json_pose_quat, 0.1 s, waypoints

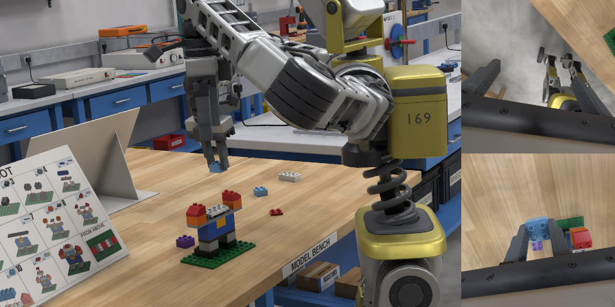R 369 -238 182, -11 -18 -98, -85 52 0, 30. L 311 290 380, 0 0 -100, 0 -100 0, 110. Base. Camera 144 1558 628, 10 -97 -23, -99 -9 -8
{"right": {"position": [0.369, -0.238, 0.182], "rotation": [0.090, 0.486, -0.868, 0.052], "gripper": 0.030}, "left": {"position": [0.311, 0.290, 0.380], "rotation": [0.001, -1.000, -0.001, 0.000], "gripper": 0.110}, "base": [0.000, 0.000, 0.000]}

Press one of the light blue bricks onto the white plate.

{"right": {"position": [0.374, -0.158, 0.183], "rotation": [0.090, 0.511, -0.853, 0.053], "gripper": 0.021}, "left": {"rotation": [0.000, -1.000, -0.001, 0.000]}}
